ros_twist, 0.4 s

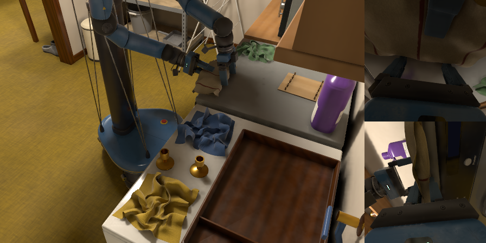R 451 -35 869, 98 0 -17, -17 0 -98, 23. L 537 -35 870, 21 0 -98, 0 100 0, 90. Base. Camera 863 -1118 1610, -34 66 -67, 89 46 0

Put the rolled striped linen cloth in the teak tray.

right_twist: {linear: {x: -0.001, y: 0.000, z: -0.001}, angular: {x: 0.00, y: 0.00, z: 0.00}}
right_gripper: {position: 0.015}
left_twist: {linear: {x: 0.032, y: 0.003, z: 0.026}, angular: {x: 0.00, y: 0.00, z: 0.00}}
left_gripper: {position: 0.090}
cmd_vel: {linear: {x: 0.000, y: 0.000}, angular: {z: 0.000}}
